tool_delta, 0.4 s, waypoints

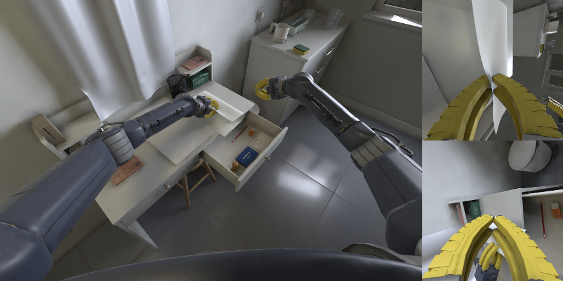R 234 572 755, -43 60 68, 23 80 -56, 0. L 18 666 724, 52 62 59, 41 -79 46, 0. Camera 844, 0 79 61, 100 0 0

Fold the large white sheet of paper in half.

R430492584502502502500 L500461507496500500501
